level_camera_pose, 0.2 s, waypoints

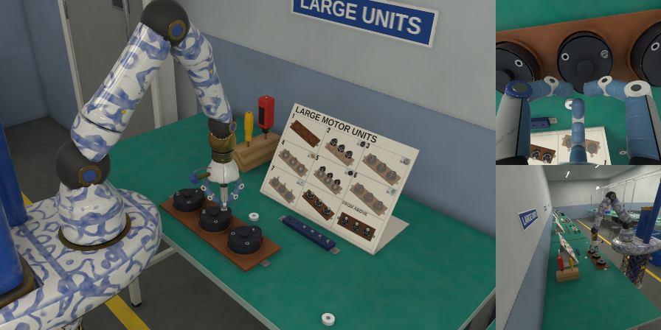R -63 792 1109, -1 100 0, -11 0 99, 16, tips 0 -16 133, 14 8 133, -14 8 133. Base. Camera 871, 0 51 86, 100 -1 0
R484698527499600500489500599016t500500500i500500500m500500500 B500500500

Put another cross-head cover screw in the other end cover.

R499698526499600500498500600016
